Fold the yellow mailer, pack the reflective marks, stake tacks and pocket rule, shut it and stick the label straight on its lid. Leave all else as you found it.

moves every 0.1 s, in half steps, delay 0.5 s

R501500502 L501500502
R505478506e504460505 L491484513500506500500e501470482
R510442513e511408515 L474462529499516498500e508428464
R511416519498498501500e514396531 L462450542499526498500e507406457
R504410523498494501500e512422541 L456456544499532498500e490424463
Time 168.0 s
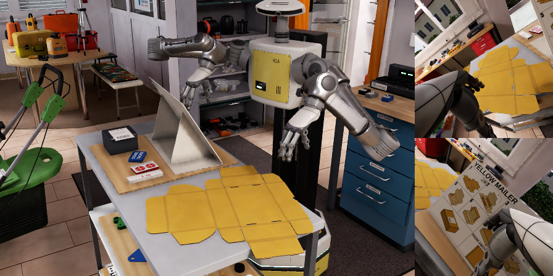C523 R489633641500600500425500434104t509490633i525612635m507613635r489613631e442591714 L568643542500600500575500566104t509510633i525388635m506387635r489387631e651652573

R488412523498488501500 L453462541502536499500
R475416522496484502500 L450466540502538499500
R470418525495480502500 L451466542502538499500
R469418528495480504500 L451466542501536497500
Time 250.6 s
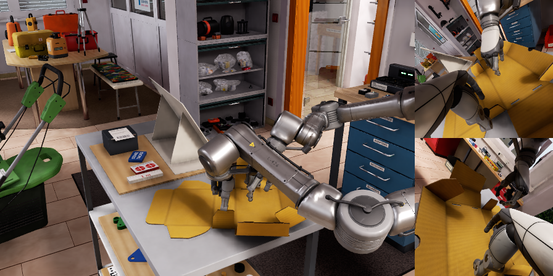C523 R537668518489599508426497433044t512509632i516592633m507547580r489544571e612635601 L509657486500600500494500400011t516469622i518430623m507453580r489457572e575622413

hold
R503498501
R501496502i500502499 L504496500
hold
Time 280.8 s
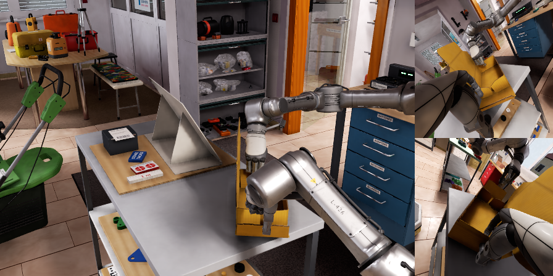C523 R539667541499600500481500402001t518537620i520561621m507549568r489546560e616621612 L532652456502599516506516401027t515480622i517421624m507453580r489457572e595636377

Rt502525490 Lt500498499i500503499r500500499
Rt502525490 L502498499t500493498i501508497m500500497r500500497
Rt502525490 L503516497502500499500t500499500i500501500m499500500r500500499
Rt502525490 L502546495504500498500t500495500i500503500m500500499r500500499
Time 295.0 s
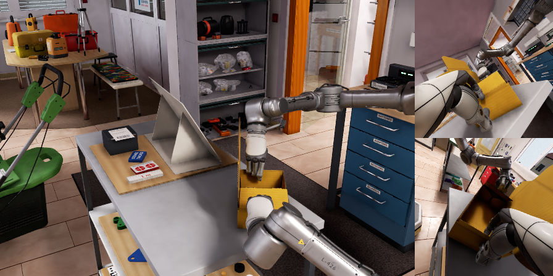C523 R540667541499600500481500402000t518539620i520560621m507549567r489546560e616621612 L534662476507575566501566425011t516469622i518430624m507453581r489456571e605661388

Rt502523491 L504500524
Rt502523491 L503500516i499499501
Rt502523491
Rt502523491 Li499499501
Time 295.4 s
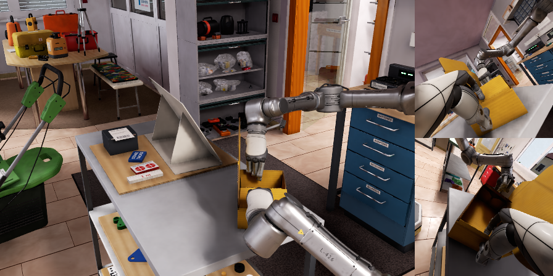C523 R540667541499600500481500402000t518539620i520560621m507549567r489546560e616621612 L535660480506576565501565424010t517468622i518431623m507453581r489456571e603660389

Rt502523491
Rt502523491 L502500499498500501500
Rt502523491 L501504506486500502500
Rt502523491 L498506514473500504500t500501500i500499500
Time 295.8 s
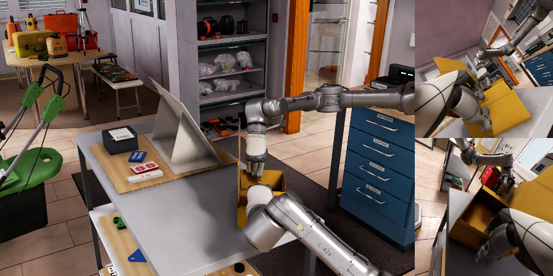C523 R540667541499600500481500402000t518539620i520560621m507549567r489546560e616621612 L535660485507576565501565424010t517468622i518430624m507453581r489456571e602661392

Rt502523491 L498510514467500504500
Rt502523491 L501512513469500503500i500499500
Rt502523491 L503514507469500503500
Rt502523491 L502512505466500502500i500501500
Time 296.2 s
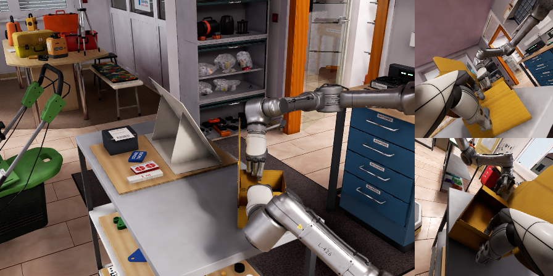C523 R540667541499600500481500402000t518539620i520560621m507549567r489546560e616621612 L535660485506577564501564423010t517468622i518430624m507453581r489456571e602661392

Rt502523491 L502510504466500502500t500496499i500505498m500500499r500500499
Rt502523491 L501510502469500503500t500495499i501507498m500500497r500500497
Rt502523491 L502512499471500504500t500495499m500500497
Rt502523491 L504512498473500504500t500496499
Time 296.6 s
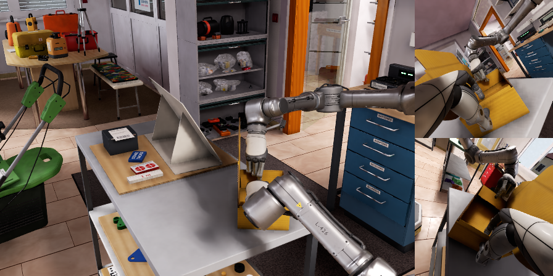C523 R540667541499600500481500402000t518539620i520560621m507549567r489546560e616621612 L535663487504589545499545411012t516469622i518428624m507453581r489456571e597654392

Rt502523491 L505512498477500502500t500496499
Rt502523491 L505512496482500499500t500496500
Rt502523491 L505512496488500499500t500497500
Rt502523491 L505512496493500499500t500497500
